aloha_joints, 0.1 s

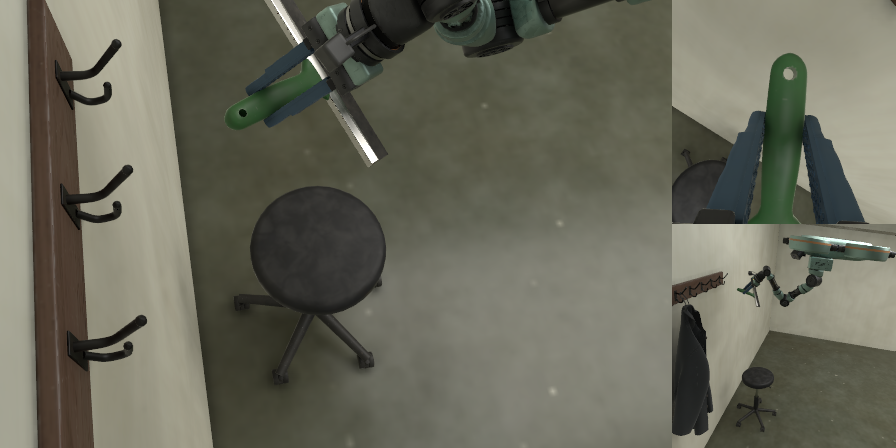R joints 27 43 -41 120 14 -110 172, 577 33 1440, 68 -5 -73, 38 -82 42, 29. Torso joints 970. Camera 627 486 2102, -13 -40 -91, -98 20 6
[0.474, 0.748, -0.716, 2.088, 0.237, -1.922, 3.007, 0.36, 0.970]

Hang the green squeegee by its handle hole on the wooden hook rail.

[0.166, 0.723, -0.431, 2.054, 0.027, -1.948, 3.011, 0.00, 0.970]
